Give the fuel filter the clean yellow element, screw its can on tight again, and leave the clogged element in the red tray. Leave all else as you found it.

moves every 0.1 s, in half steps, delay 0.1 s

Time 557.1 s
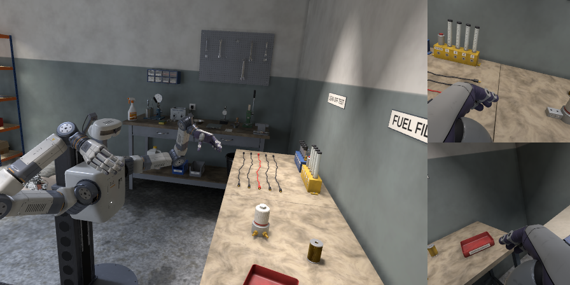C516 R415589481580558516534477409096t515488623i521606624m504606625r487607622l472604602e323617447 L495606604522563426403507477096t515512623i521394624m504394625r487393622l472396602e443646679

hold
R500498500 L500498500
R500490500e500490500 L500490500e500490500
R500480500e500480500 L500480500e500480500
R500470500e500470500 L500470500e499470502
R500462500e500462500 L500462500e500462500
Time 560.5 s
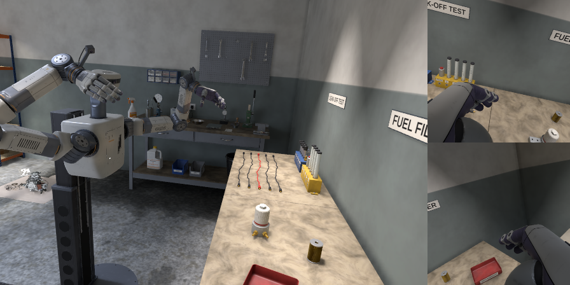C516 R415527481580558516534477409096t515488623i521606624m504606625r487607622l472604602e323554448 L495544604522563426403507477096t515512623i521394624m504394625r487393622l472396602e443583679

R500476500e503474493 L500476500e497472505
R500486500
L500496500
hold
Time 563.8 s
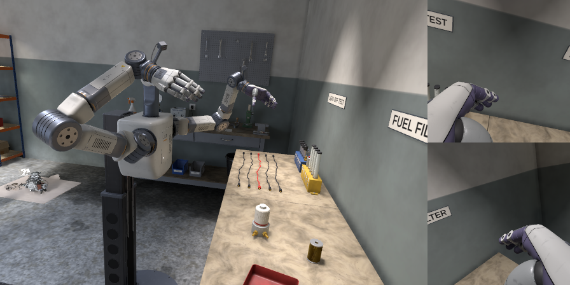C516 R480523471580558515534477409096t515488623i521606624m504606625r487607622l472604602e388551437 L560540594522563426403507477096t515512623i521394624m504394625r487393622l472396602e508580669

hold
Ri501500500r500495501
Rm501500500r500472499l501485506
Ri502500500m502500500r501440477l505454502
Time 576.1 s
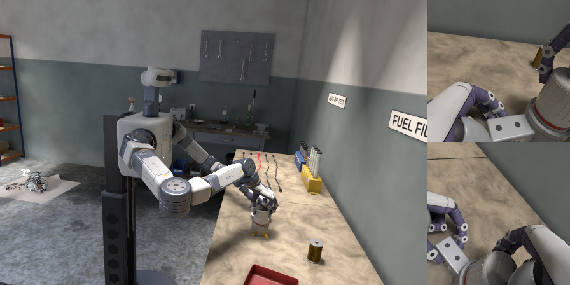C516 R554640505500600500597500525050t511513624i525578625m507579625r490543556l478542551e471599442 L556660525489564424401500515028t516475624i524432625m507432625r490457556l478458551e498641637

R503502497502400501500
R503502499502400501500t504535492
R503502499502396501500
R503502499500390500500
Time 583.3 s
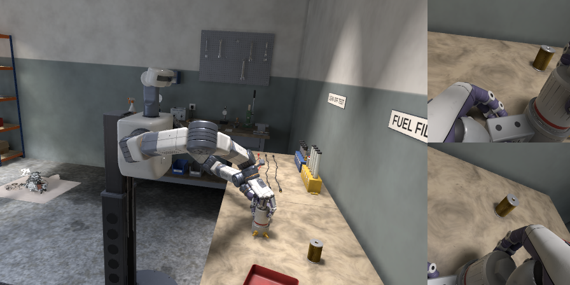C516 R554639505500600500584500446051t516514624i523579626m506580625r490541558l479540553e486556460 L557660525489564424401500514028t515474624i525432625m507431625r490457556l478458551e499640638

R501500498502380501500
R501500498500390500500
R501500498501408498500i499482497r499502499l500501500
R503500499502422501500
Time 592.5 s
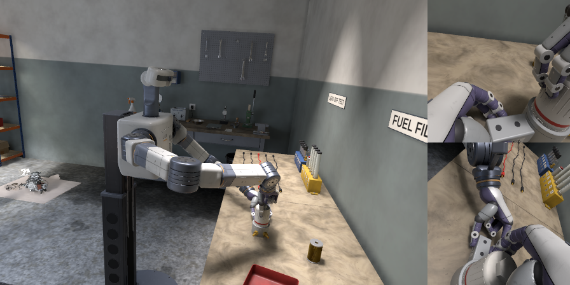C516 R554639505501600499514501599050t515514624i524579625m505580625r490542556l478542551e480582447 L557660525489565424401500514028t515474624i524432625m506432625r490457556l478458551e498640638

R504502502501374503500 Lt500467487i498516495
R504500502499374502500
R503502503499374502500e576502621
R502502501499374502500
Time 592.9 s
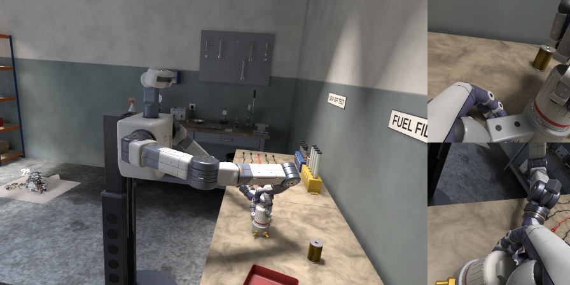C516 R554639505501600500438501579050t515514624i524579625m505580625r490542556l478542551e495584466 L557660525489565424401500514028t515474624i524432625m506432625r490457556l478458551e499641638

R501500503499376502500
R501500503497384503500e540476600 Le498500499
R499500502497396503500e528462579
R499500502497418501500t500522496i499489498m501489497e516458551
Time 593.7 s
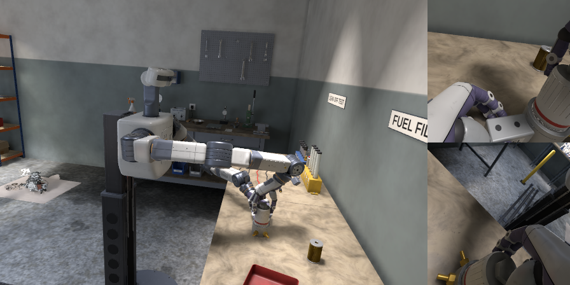C516 R554639505500600501400500494055t516511624i525580625m506581626r490542556l478542551e504577488 L557660525489564424401500514028t515474624i524432625m506431625r490457556l478458551e498640637

Rm500506500r501497503l501498504
Rt499497500i499502500m501501500r500499506
R503502499498502499500t500501501r500499504l501498505
R503502499500524500500r500500503l500500503
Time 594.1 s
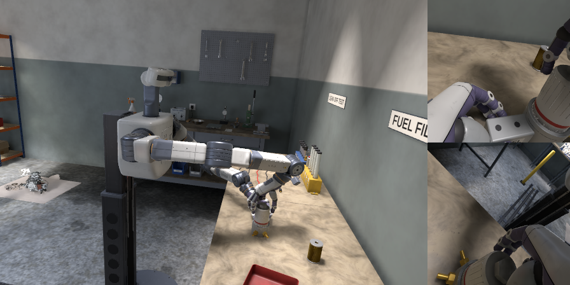C516 R554639505500600500400500494065t515506624i524586625m506586626r490540561l478540555e504578488 L557660525489564424401500515028t515474624i524432625m506431625r490457556l478458551e498640637

R500502500500556500500t500502500r500500502l500500503
R501500498500590500500r500500502
R501500498500610500500r500500502e473502426
R501500498500620500500r500500502l501500501
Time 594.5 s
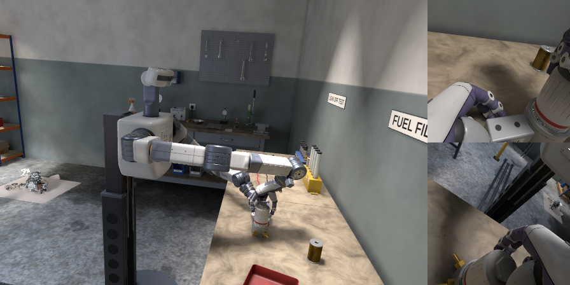C516 R554639505500600499406501533063t515508624i524585625m506586626r490540563l478540558e503579484 L557660525489564424401500515028t515474624i524432625m506431625r490457556l478458551e498640637

R501498498500624500500r500500502e444486386
R500498500503626499500
R500498500503626499500r500500501l500499501e420478382
R500500500503626499500
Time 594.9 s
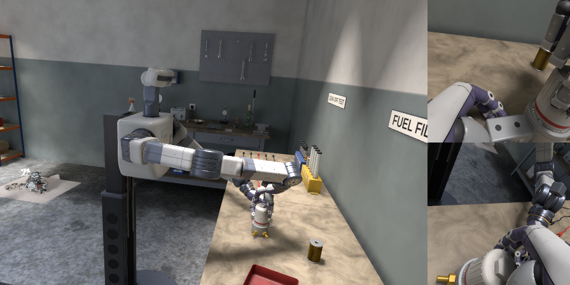C516 R554639505500600499459501591062t515508624i524585625m506586626r490540565l479540559e494578465 L557660525489564424401500515028t515474624i524432625m506431625r490457556l478458551e498640637

R500498500501624498500e417460411
R499500502501618498500
R499498502501610498500e443432461
R499498502503596499500
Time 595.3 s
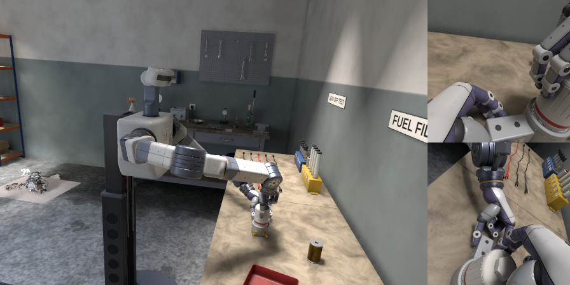C516 R554639505499600499544501590062t515508624i524585625m506586626r490540566l478539560e477569446 L557660525489564424401500515028t515474624i524432625m506431625r490457556l478458551e498640637

R500498500501576498500
R500500500501558498500e493424521
R501500503500548500500
R501500503500548500500
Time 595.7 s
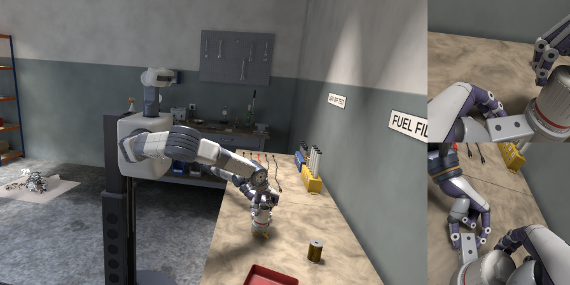C516 R554639505500600500577500563062t515508624i524585625m506586626r490540566l478539560e475554449 L557660525489564424401500515028t514474624i524432625m506431625r490457556l478458551e498640637

R500500500500548500500e511426553
R500500500500548500500e507450538
R500502500501546503500e505482518
R500502500500546500500e505500504
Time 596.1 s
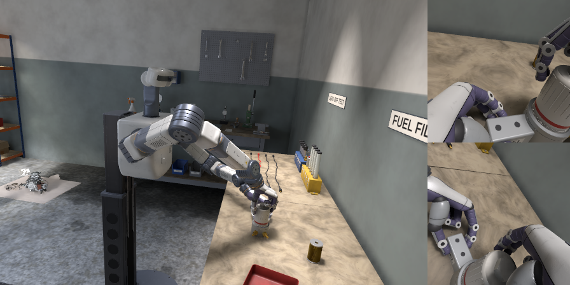C516 R554639505499600500593501537062t515508624i524585625m506586626r490540566l478539560e476543457 L557660525489564424401500515028t514474624i524432625m506431625r490457556l478458551e498640637

R503500499500548500500e504518491
R502500501500548500500e505530485
R503500499500568500500e515550483
R502500501500594500500e530570492
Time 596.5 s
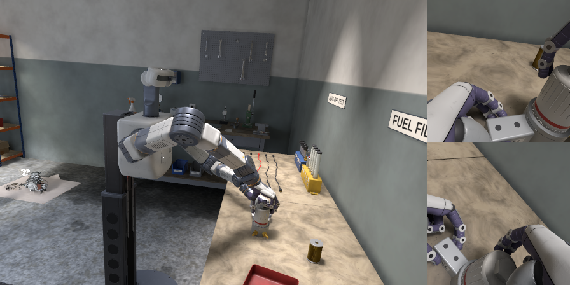C516 R554639505499600500599501511062t515508624i524585625m506586626r490540566l478539560e477546455 L557660525489564424401500515028t515474624i524432625m506431625r490457556l478458551e498640637

R503500499500618500500e550562521
R503500499500624500500
R502500501498626499500
R501500503497626501500e566512590
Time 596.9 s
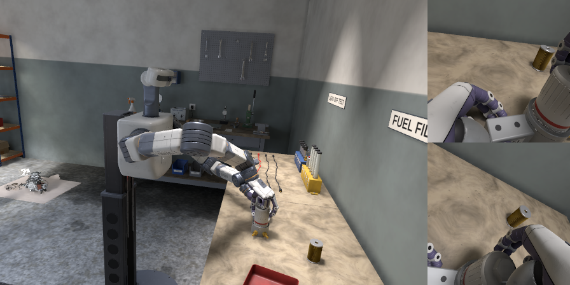C516 R554638505500600501574500433062t515508624i524585625m506586626r490540566l478539560e487557462 L557660525489564424401500515028t515474624i524432625m506431625r490457556l478458551e498640637

R499502502499626502500
R499502502499624502500e553524586
R499502502499626502500e544524582
R501502503499626502500t500503500i500498500m500497500
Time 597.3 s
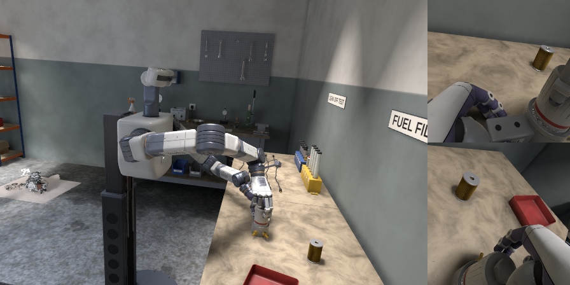C516 R554639505500600500502500400062t515508624i524585625m506586626r490540566l478539560e498561477 L557660525489564424401500515028t515474624i524432625m506431625r490457556l478458551e498640637

R501500503500614500500t500505500i500495500m500495500e532534561
R502502501500596500500t500505500m500495500
R501500498500564500500t500505500i500495500m500495500
Rt501500500i500495500m500499500
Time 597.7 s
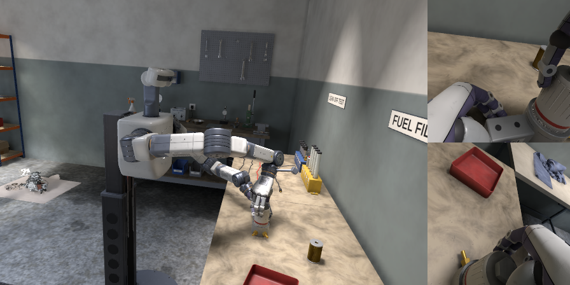C516 R554639505500600500444500417055t515511624i524581625m506582626r490540566l478539560e501566485 L557660525489564424401500515028t514474624i524432625m506431625r490457556l478458551e498640637

R500500500t501501500i500499500m500499499
Rt502515498i499494499m500492498r500501499l501500499
R502500501500478500500t502529495i499488498m500486497r500500497l501500497
R502500501500448500500t503535492i498483497m499483496
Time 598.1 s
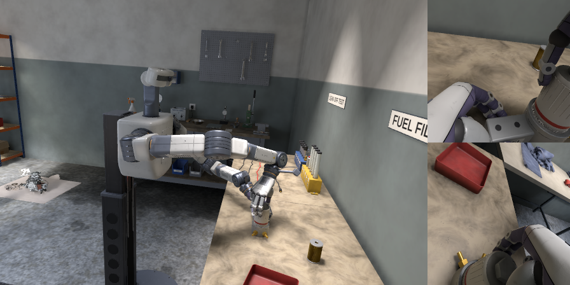C516 R554639505500600500441500419051t515513624i524579625m506580625r490540565l479539558e502568486 L557660525489564424401500515028t514474624i524432625m506431625r490457556l478458551e498640637

R500500500500414500500r500500497l501500497e482462467
R500500500500392500500t502535491i498482497m500482495r500500497l501500497
R500500500500380500500e465452442
R500500500500376500500r500500497l500500498
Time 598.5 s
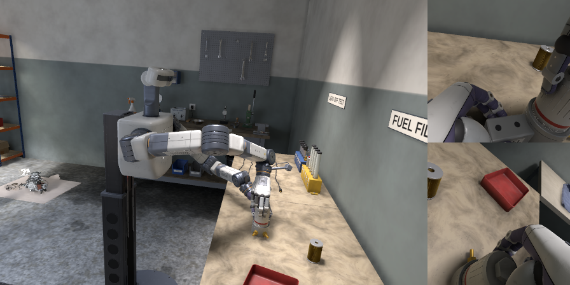C516 R554639505500600500491500400050t516514624i524579625m506580625r490540561l479539555e499562481 L557660525489564424401500515028t515474624i524432625m506431625r490457556l478458551e498640637

R498500499500374500500t501535491l500500498e451464425
R499500497500374500500r500501497
R498500499500376500500e437484412
R498500499500376500500t500535491l500501499e433516401
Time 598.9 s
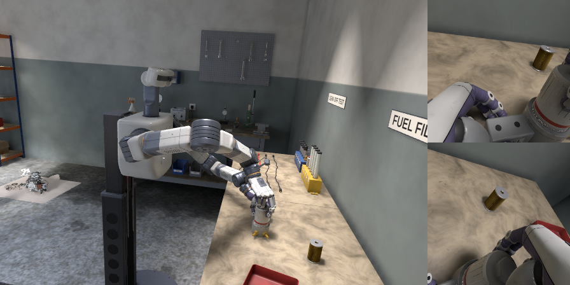C516 R554639505500600500573500432050t516514624i524579625m506580625r491540558l479539553e488555463 L557660525489564424401500515028t515474624i524431625m506431625r490457556l478458551e498640637

R498500499500376500500
R499500497503378499500r499501499l500501499
R501500498503392499500
R501500498503408499500e462508463
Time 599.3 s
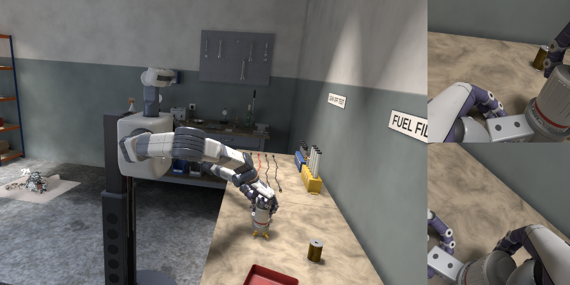C516 R554639505499600500600501495050t515514624i524579625m506580625r490541557l479540552e479559451 L557660525489564424401500515028t515474624i524432625m506431625r490457556l478458551e498640637

R501500498500422500500t500535491r500501499l500501499
R501500498500428500500
R503500499500432500500e489548477
R503500497503432499500e492578474
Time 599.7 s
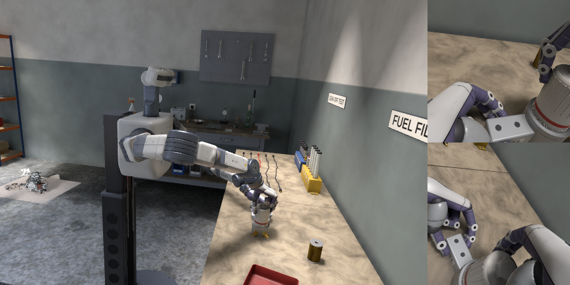C516 R554638506499600499587501550050t514514624i524579625m506580625r490542556l478541551e473563444 L557660525489564424401500515028t515474624i524431625m506431625r490457556l478458551e498640637

R503500497503432499500e497594479
R503500497502424501500e506594492
R503500497500410500500
R503500497500398500500
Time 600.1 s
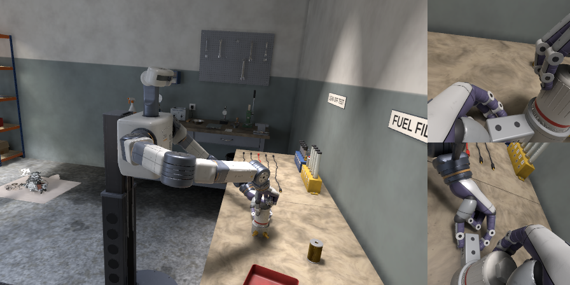C516 R554638505500600499559501581050t514514624i524579625m506580625r490542556l478541551e473576442 L557660525489564424401500514028t515474624i523431625m506431625r490457556l478458551e498640637

R503500497502388501500
R503500499501380503500e577528577
R504502500501376503500
R504500500500376500500e587504608
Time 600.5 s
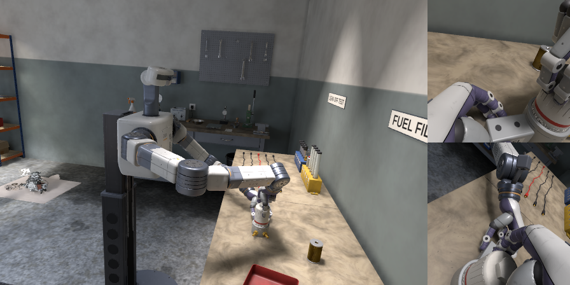C516 R554638505500600499480501598050t514514624i524579625m506580625r490542556l478541551e487585455 L557660525489564424401500514028t515474624i523431625m506431625r490457556l478458551e498639637

R502500501500374500500
R502500501499376502500
R504500502499382502500e556488614
R503500503497390501500e544474600
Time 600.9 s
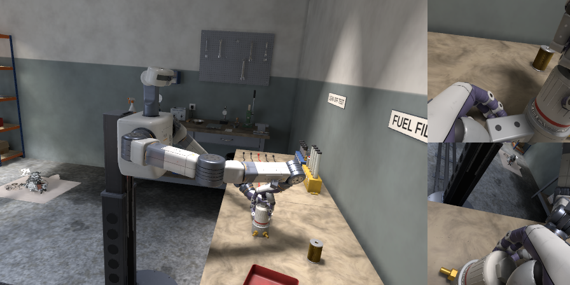C516 R554638505501600501416500554050t514514624i524579625m506580625r490542556l478541551e500585475 L557660525489564424401500514028t515474624i523432625m506431625r490457556l478458551e498640637

R501500503497400501500e529458581 Le502496501
R502500501497408501500t501532492i498484497m500484496r500501500e521450565
R500500500497434501500t500515498i499493499m500493499
Rt500499500i500501500m500501500r500499500
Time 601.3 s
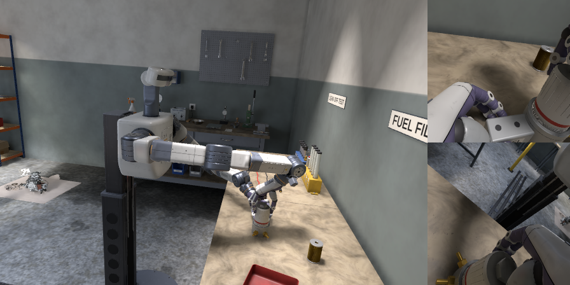C516 R554638505501600500400501498051t514513624i524579625m506580625r490543556l478541551e504577487 L557660525489564424401500515028t515474624i523431625m506431625r490457556l478458551e499640638

R500500500499490502500t500498500i500503500m500503500r500499500
Rt500497500i500505500m500505500
Rt500494500i500507500m500507500r500499502l500499502
Ri500504500m500504500r500499506l501498505
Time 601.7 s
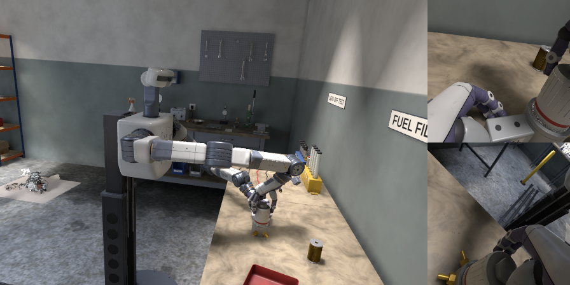C516 R554638505500600500400500494058t515510624i524583625m506584625r490542556l478541551e504577488 L557660525489564424401500515028t515474624i523431625m506431625r490457556l478458551e499640638

Rt500498500i500501500m500501500r500499505l500499504
R502500501500508500500t500501500
R502500501500536500500m500499500r500500502l500500502
R500502500500570500500r500500502
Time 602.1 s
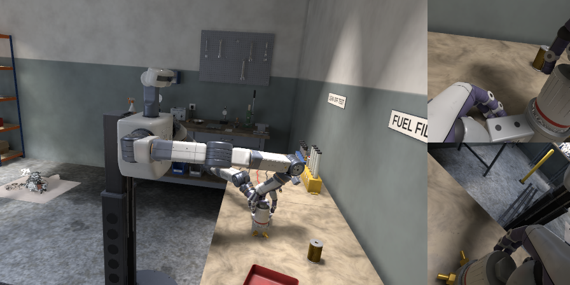C516 R554638506500600500400500501064t515507624i524585625m506586625r490540562l478540556e504578488 L557660525489564424401500515028t515474624i524431625m506431625r490457556l478458551e499640638

R501502498500600500500t500501500r500500502e481508441
R499502497500616500500r500500502l501500502
R501500498500624500500r500500502e453490392
R500500500500624500500r500500502
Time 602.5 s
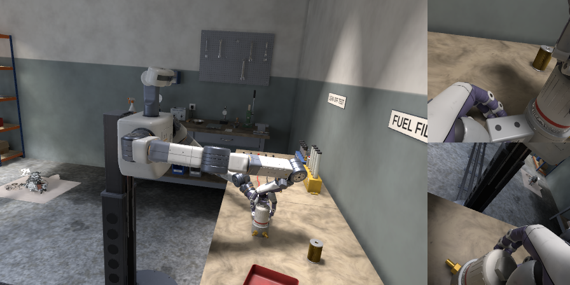C516 R554639505500600499419501558063t515508624i524585625m506586625r490540564l479539558e501579479 L557660525489564424401500515028t514474624i524432625m506431625r490457556l478458551e498640638

R500498500501624498500l500500501e432476385
R500498500503624499500
R500498500503626499500e414468399
R500498500503622499500l500500501
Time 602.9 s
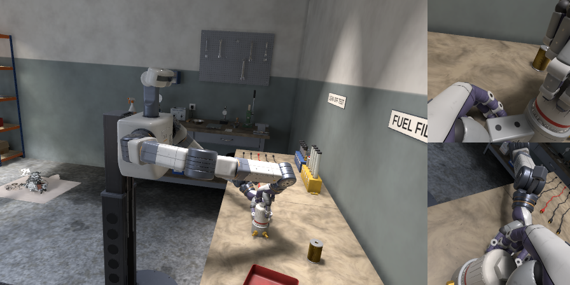C516 R554639505499600499496501600063t515508624i524585625m506586625r490540566l479539559e485575453 L557660525489564424401500515028t514474624i524432625m506431625r490457556l478458551e499640638

R500498500501614498500e432446442
R499500502501606498500
R499498502501588498500e468420494
R499500502501568498500
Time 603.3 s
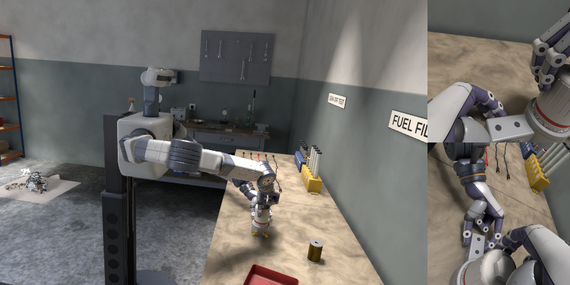C516 R554638505499600499556501583063t515508624i524585625m506586625r490540566l478539560e477567446 L557660525489564424401500515028t515474624i524431625m506431625r490457556l478458551e498640638

R501500503500552500500
R501502503500546500500e507420543
R502500501500546500500e511416553
R501500498500546500500e509434548
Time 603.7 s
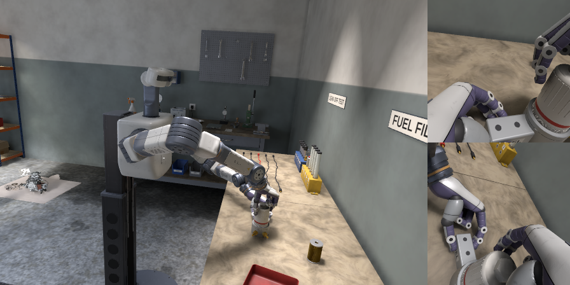C516 R554638505500600500581500559063t515508624i524585625m506586625r490540566l478539560e475552450 L557660525489564424401500515028t514474624i524432625m506431625r490457556l478458551e499640638

R500500500500546500500e505462531
R500502500500546500500e504486515
R500500500500548500500e504502502
R502500501500548500500e504518491 Li499515496
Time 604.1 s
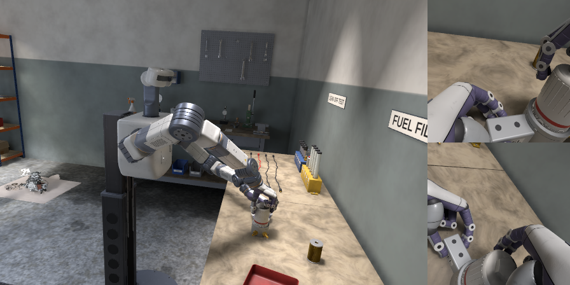C516 R554638505500600500595500532063t515508624i524585625m506586625r490540566l478539560e476543457 L557660525489564424401500515028t514474624i524432625m506431625r490457556l478458551e499640638

R502500501500550500500e507532485
R502502501500572500500e516554483
R503500499500600500500e532570493
R503500499500618500500
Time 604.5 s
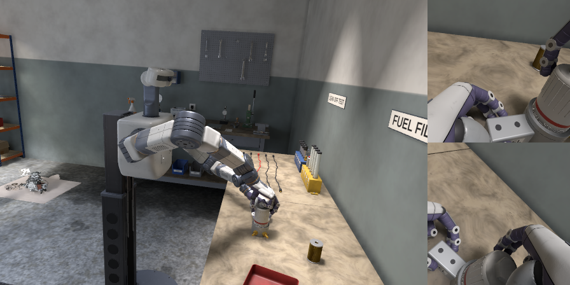C516 R554638505500600500599500483063t515508624i524585625m506586625r490540566l478539560e479552454 L557660525489564424401500515028t515474624i524431625m506431625r490457556l478458551e499640638

R503500499500624500500
R501500503500624500500
R501502503500626500500e565514589
R499502502499626502500
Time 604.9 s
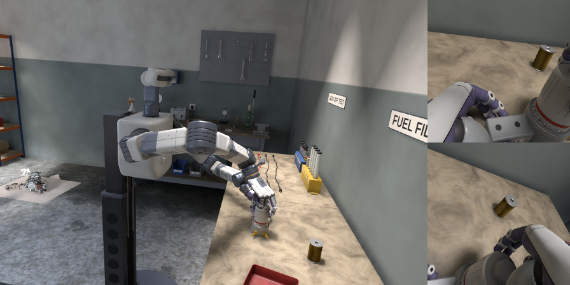C516 R554638505501600501556500417063t515508624i524585625m506586625r490540566l478539560e491557466 L557660525489564424401500515028t515474624i525431625m506431625r490457556l478458551e499640637

R500502500499626502500
R499502502499626502500e545530580
R499502502499624502500t500505500i500495500m500495500
R501500503499612502500e529530562
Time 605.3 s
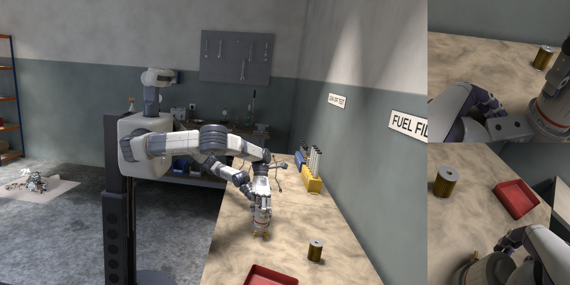C516 R554638505501600500487500401062t515508624i524585625m506586625r490540566l478539560e498561478 L557660525489564424401500515028t515474624i525431625m506431625r490457556l478458551e499640638

R500500500502592501500t500505500i500495500m500495500
R500500500500558500500t500499500i500495500m500495500
Rt501504500i499498500m500497500
R500500500500504500500t502518498i499493499m500492498r500500498l501500498
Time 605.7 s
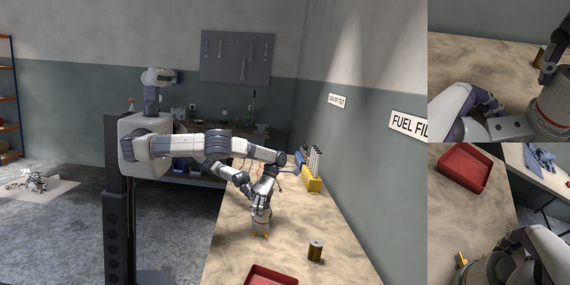C516 R554638505500600500438500422054t514511624i524579625m506580626r490540566l478539560e502567487 L557660525489564424401500515028t515474624i525431625m506431625r490457556l478458551e498640638

R502500501500494500500t503532494i498487498m500487497r500500497
R502500501500472500500t503535492i498484498m500484496l501500497
R500500500500442500500t503536491i498482497m500482495r500500497
R501500498500410500500t502535491i498481497r500500497l500500498e480460467
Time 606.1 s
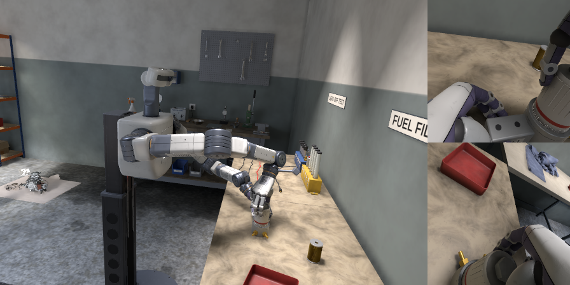C516 R554638505500600500446500416051t516514624i524579625m506580625r490540563l479539557e502567486 L557660525489564424401500515028t515474624i525431625m506431625r490457556l478458551e498640638

R500500500500392500500r500500497l500500498 Lt502468487i497516496m499516494
R500500500500382500500r500500497l500500498
R500500500500380500500e458460432
R501500498500378500500r500501497l500501498
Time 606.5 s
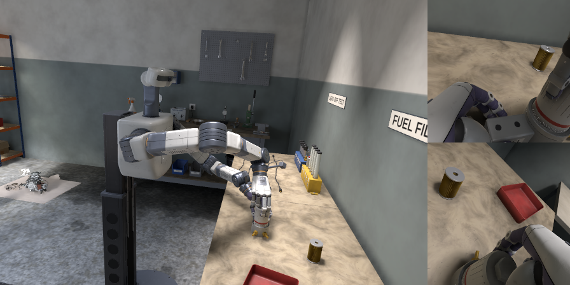C516 R554638505500600500514500401050t516514625i524579625m506579625r491540559l479540555e497560478 L557660525489564424401500515028t515474624i524431626m506431625r490457556l478458551e498640638

R501500498500378500500e446476420
R503500499500378500500
R503500499500378500500t501536490r499501499l500501498e433518401
R503500499500378500500
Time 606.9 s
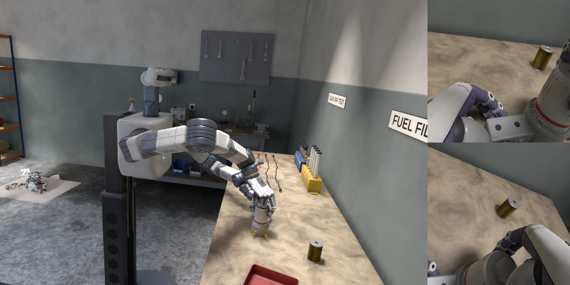C516 R554638506500600500586500449050t516514625i524579625m506579625r490541557l479541552e485556459 L556660525489564424401500515028t515474624i523431626m506431625r490457556l478458551e498640638

R501500498502380501500
R503500497503394499500r500501499e447516443
R503502499503412499500
R503502499500422500500
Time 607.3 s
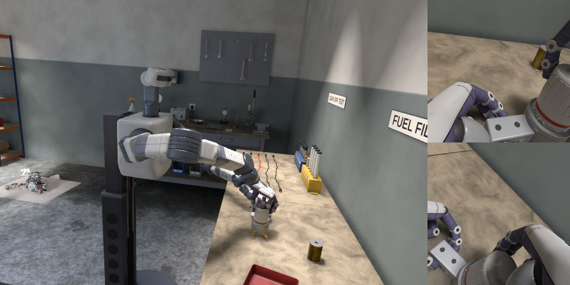C516 R553638505499600500599501511050t515514625i524579625m506579625r490542556l478541551e476559448 L556660525489564424401500515028t515474624i523431626m506431625r490457556l478458551e498640638

R505500498500428500500
R505500498500428500500e489548477
R505500498501430498500e495572478
R503500497502428501500e498596479
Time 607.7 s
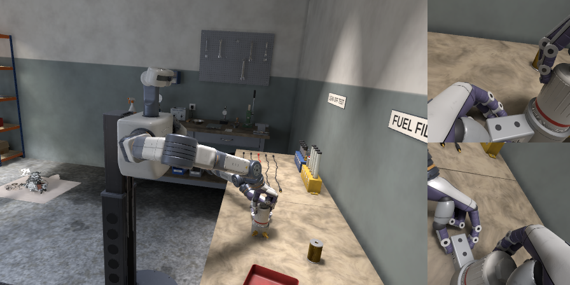C516 R554638506500600499580500560050t515514625i524579625m506579625r490542556l478541551e472567443 L557660525489564424401500515028t515474624i523431626m506431625r490457556l478458551e498640638

R503500497502418501500e514594498
R503502499499410502500
R503502499500398500500t500535490i499482496r500501500
R503500499499386502500
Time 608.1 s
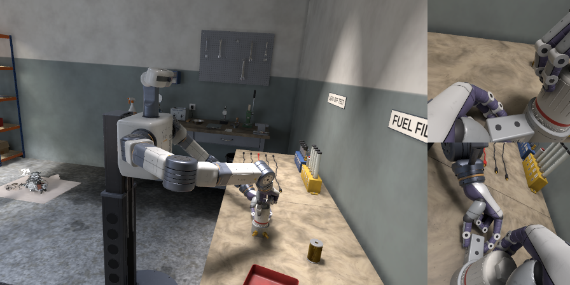C516 R554638505500600499536501593050t516514624i524579625m506579625r490542556l478541551e477581444 L556660525489564424401500515028t515474624i523431626m506431625r490457556l478458551e499641638

R503500499501380503500
R502500501501376503500e585514597
R502498501501376503500
R502496501499376502500
